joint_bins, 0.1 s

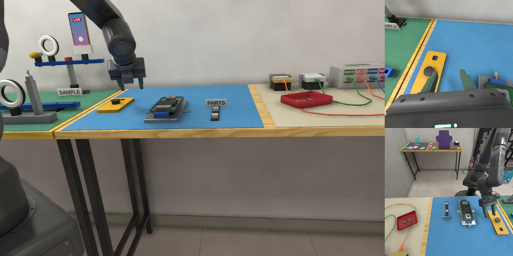R joints -18 32 93 57 24 104, 579 216 939, 48 52 -70, 74 -67 0, 54. Torso joints 417. Camera 23 -518 1100, 72 61 -35, 63 -78 -6

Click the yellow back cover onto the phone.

121 129 127 126 131 129 125 128
